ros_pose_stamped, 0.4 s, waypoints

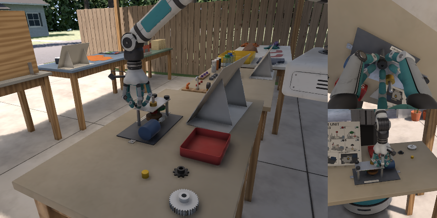R 714 179 110, -1 0 -100, -23 -97 0, 35, tips 0 -25 147, 24 -8 146, 15 21 146, -14 20 147, -24 -8 146. Camera 44 775 438, 61 -70 -37, -76 -65 -3
pose: {position: {x: 0.7140, y: 0.1787, z: 0.1104}, orientation: {x: -0.993, y: 0.117, z: 0.003, w: 0.000}}
gripper: {position: 0.0346}
thumb: {thumb_x: 0.0000, thumb_y: -0.0254, thumb_z: 0.1466}
index: {index_x: 0.0236, index_y: -0.0080, index_z: 0.1464}
middle: {middle_x: 0.0151, middle_y: 0.0205, middle_z: 0.1463}
ring: {ring_x: -0.0145, ring_y: 0.0204, ring_z: 0.1467}
little: {little_x: -0.0239, little_y: -0.0077, little_z: 0.1462}

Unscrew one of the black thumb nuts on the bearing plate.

pose: {position: {x: 0.7134, y: 0.1793, z: 0.1103}, orientation: {x: -0.867, y: 0.499, z: 0.000, w: 0.000}}
gripper: {position: 0.0243}
thumb: {thumb_x: 0.0000, thumb_y: -0.0204, thumb_z: 0.1466}
index: {index_x: 0.0196, index_y: -0.0060, index_z: 0.1464}
middle: {middle_x: 0.0121, middle_y: 0.0175, middle_z: 0.1463}
ring: {ring_x: -0.0112, ring_y: 0.0150, ring_z: 0.1468}
little: {little_x: -0.0199, little_y: -0.0068, little_z: 0.1462}
